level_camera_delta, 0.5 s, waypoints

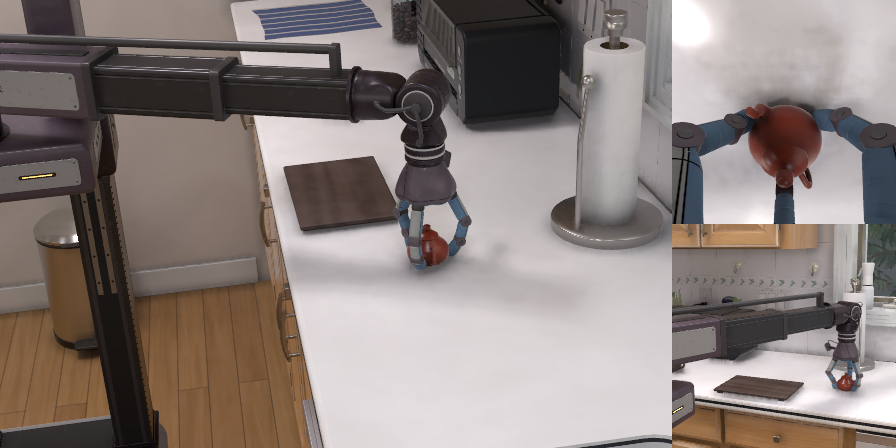R 90 799 1528, 0 100 0, 62 0 -79, 56, tips 0 -35 146, 31 18 147, -32 19 146. Camera 819, -3 44 90, 100 6 0

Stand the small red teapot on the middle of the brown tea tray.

R500459500500500500485t500512496i486491496m513492496
